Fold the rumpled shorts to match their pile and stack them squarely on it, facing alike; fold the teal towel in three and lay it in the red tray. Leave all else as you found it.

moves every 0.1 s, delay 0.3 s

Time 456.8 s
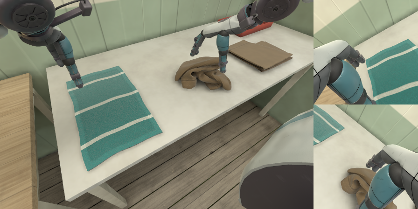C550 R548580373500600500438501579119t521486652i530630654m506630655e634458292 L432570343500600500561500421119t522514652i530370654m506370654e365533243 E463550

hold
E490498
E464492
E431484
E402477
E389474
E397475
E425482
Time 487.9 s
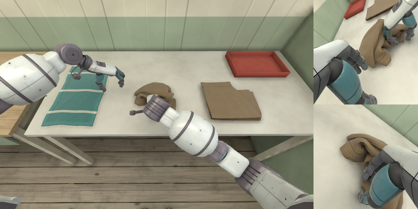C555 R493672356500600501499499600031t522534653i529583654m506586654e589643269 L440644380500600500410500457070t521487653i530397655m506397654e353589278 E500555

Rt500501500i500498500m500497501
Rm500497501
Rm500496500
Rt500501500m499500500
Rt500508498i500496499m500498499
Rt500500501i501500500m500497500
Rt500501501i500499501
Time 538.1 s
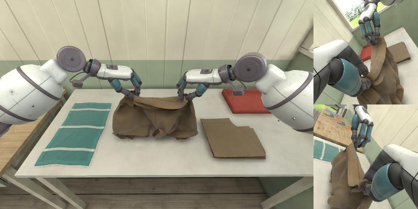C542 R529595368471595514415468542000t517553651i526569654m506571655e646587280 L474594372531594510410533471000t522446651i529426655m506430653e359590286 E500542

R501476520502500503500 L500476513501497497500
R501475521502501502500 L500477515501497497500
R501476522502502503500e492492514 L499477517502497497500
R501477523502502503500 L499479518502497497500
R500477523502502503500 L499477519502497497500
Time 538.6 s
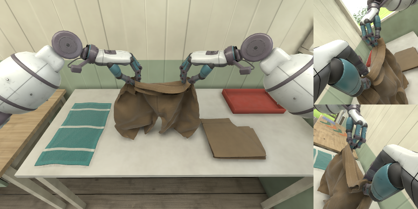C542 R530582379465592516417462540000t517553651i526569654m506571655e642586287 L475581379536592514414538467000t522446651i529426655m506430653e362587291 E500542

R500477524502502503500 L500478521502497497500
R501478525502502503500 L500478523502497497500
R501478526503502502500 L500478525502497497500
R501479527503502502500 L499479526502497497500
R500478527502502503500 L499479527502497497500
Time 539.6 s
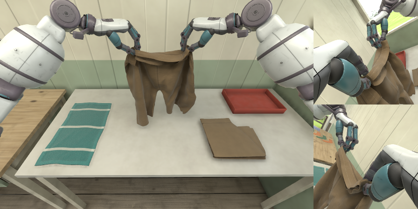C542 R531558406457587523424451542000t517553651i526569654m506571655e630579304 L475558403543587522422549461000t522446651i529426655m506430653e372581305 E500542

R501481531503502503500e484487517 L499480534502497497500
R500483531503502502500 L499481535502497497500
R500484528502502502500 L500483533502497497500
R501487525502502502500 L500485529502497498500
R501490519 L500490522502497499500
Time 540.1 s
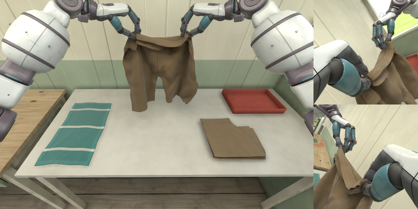C542 R531549422453584527428446543000t517553651i526569654m506571655e621574313 L475548420547584527427554458000t522446651i529426655m506430653e381575314 E500542

R501492513501501501500 L500491515502498499500
R500496506501501501500
hold
L500499499
hold
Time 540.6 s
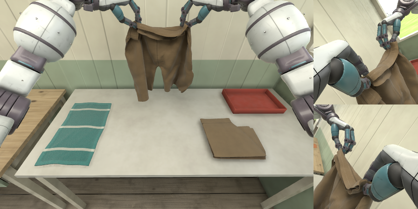C542 R531543434451582529430443544000t517553651i526569654m506571655e613569320 L475541434548582530430557457000t522446651i529426655m506430653e389569321 E500542

hold
hold
hold
R500499500
hold
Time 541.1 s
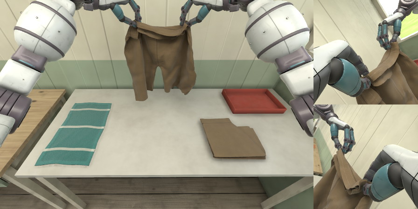C542 R531542435451582531431442544000t517553651i526569654m506571655e613569320 L475541435548582531431557457000t522446651i529426655m506430653e390569321 E500542

hold
hold
hold
hold
hold
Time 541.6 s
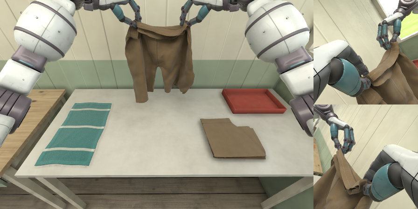C542 R531542435451582531431442544000t517553651i526569654m506571655e613569320 L475541435548582531431557457000t522446651i529426655m506430653e390569321 E500542

hold
hold
hold
hold
hold
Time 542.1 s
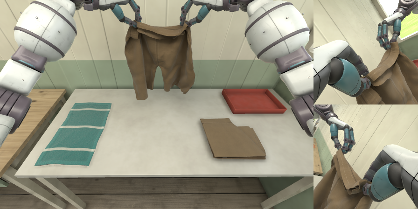C542 R531542435451582531431442544000t517553651i526569654m506571655e613569320 L475541435548582531431557457000t522446651i529426655m506430653e390569321 E500542

hold
hold
hold
hold
hold
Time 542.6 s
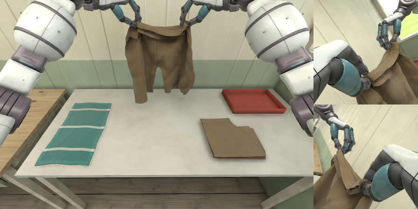C542 R531542435451582531431442544000t517553651i526569654m506571655e613569320 L475541435548582531431557457000t522446651i529426655m506430653e390569321 E500542

hold
hold
hold
hold
hold
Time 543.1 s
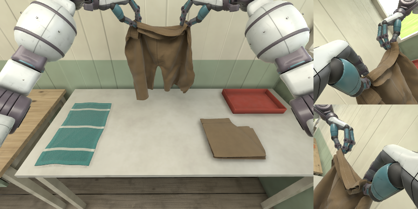C542 R531542435451582531431442544000t517553651i526569654m506571655e613569320 L475541435548582531431557457000t522446651i529426655m506430653e390569321 E500542

hold
hold
hold
hold
hold
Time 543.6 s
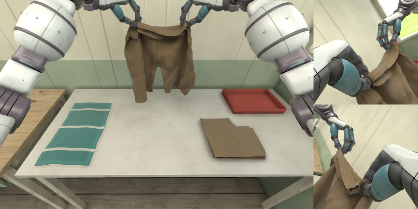C542 R531542435451582531431442544000t517553651i526569654m506571655e613569320 L475541435548582531431557457000t522446651i529426655m506430653e390569321 E500542

hold
hold
hold
hold
hold
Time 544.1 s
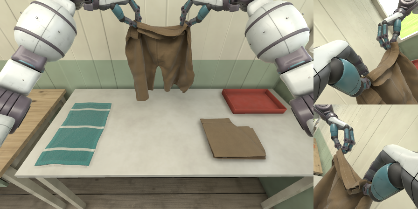C542 R531542435451582531431442544000t517553651i526569654m506571655e613569320 L475541435548582531431557457000t522446651i529426655m506430653e390569321 E500542

hold
hold
hold
hold
hold
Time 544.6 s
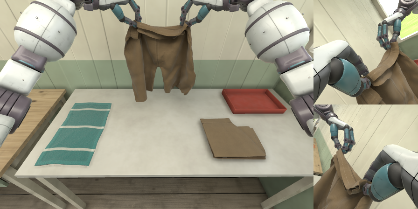C542 R531542435451582531431442544000t517553651i526569654m506571655e613569320 L475541435548582531431557457000t522446651i529426655m506430653e390569321 E500542

hold
hold
hold
hold
hold
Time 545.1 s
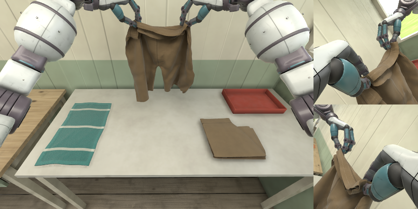C542 R531542435451582531431442544000t517553651i526569654m506571655e613569320 L475541435548582531431557457000t522446651i529426655m506430653e390569321 E500542

hold
hold
hold
hold
hold
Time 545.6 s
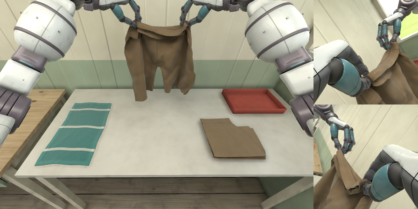C542 R531542435451582531431442544000t517553651i526569654m506571655e613569320 L475541435548582531431557457000t522446651i529426655m506430653e390569321 E500542

hold
hold
hold
hold
hold
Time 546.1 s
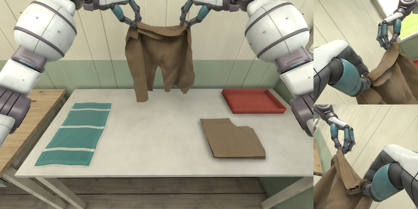C542 R531542435451582531431442544000t517553651i526569654m506571655e613569320 L475541435548582531431557457000t522446651i529426655m506430653e390569321 E500542

hold
hold
hold
hold
hold
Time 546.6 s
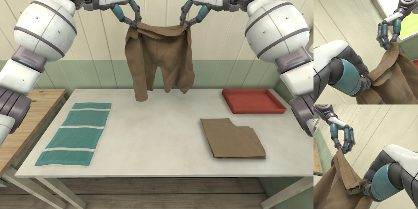C542 R531542435451582531431442544000t517553651i526569654m506571655e613569320 L475541435548582531431557457000t522446651i529426655m506430653e390569321 E500542

hold
hold
hold
hold
hold
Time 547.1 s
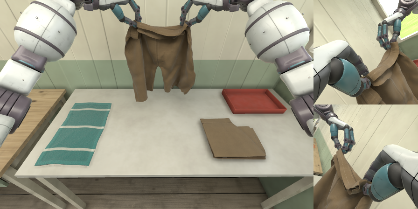C542 R531542435451582531431442544000t517553651i526569654m506571655e613569320 L475541435548582531431557457000t522446651i529426655m506430653e390569321 E500542

hold
hold
hold
hold
hold
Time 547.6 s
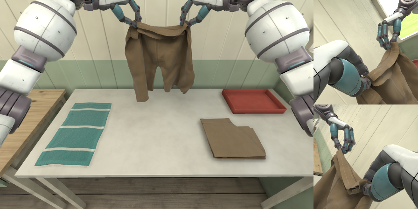C542 R531542435451582531431442544000t517553651i526569654m506571655e613569320 L475541435548582531431557457000t522446651i529426655m506430653e390569321 E500542

hold
hold
hold
hold
hold
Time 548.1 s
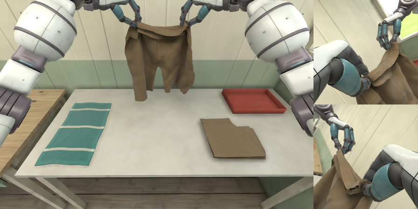C542 R531542435451582531431442544000t517553651i526569654m506571655e613569320 L475541435548582531431557457000t522446651i529426655m506430653e390569321 E500542

hold
hold
hold
hold
hold
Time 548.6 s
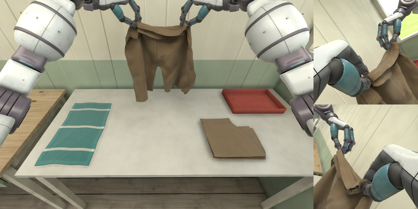C542 R531542435451582531431442544000t517553651i526569654m506571655e613569320 L475541435548582531431557457000t522446651i529426655m506430653e390569321 E500542

hold
hold
hold
hold
hold
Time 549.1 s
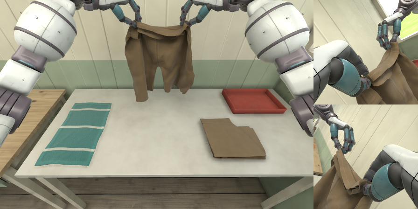C542 R531542435451582531431442544000t517553651i526569654m506571655e613569320 L475541435548582531431557457000t522446651i529426655m506430653e390569321 E500542

hold
hold
hold
hold
hold
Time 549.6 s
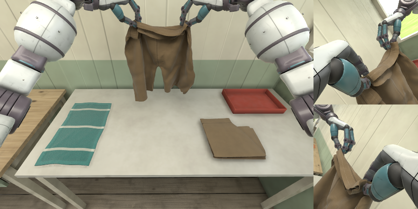C542 R531542435451582531431442544000t517553651i526569654m506571655e613569320 L475541435548582531431557457000t522446651i529426655m506430653e390569321 E500542

hold
hold
hold
hold
hold
